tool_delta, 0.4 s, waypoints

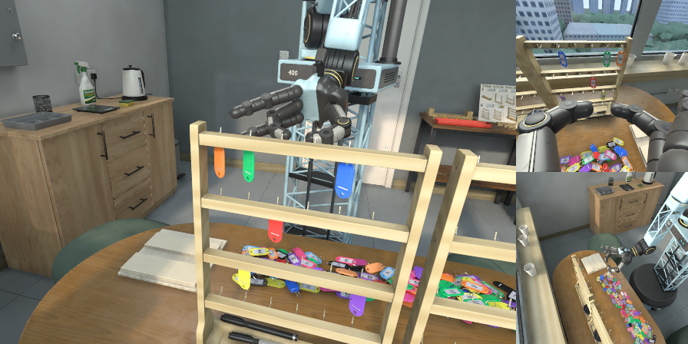R 75 154 545, -40 41 -82, -90 0 44, 26, tips 0 -26 158, 30 125 157, 0 24 160, -30 125 157. Camera 1227, 1 37 93, 100 -4 0

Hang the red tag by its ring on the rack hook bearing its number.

done
